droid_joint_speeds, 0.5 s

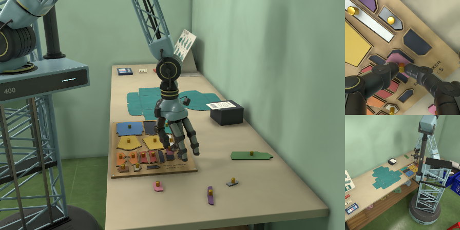R joints -36 42 3 119 -6 19 41, 499 350 50, 1 0 -100, 100 6 1, 7, tips 0 -18 175, 30 95 176, 0 12 177, -30 96 176. Torso joints 550. Base. Camera 1325 -373 582, -70 62 -36, 66 75 0

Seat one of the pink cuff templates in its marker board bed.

[0.00, 0.02, 0.00, -0.01, 0.00, -0.02, 0.00, 1.00, 0.000, 0.000, 0.000, 0.000, 0.000, 0.000, 0.000, 0.000, 0.000, 0.000, 0.000, 0.000, 0.000, 0.000, 0.000, 0.000]
